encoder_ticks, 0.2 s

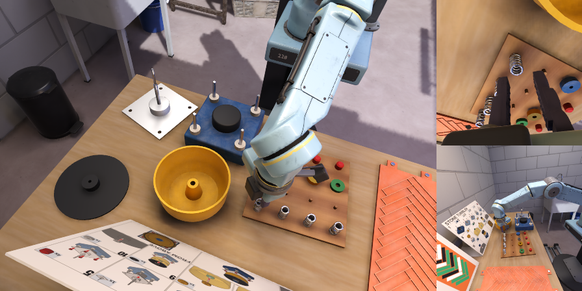R joints -11 63 -18 52 -5 79 19, 746 45 74, 0 0 -100, -72 -70 0, 27. Torso joints 540. Base. Camera 1013 39 605, -54 -20 -82, -38 93 3
1926,2769,1844,2641,1990,2946,2263,27,540,0,0,2048

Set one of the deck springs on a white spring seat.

1926,2773,1844,2641,1998,2937,2276,27,540,0,0,2048
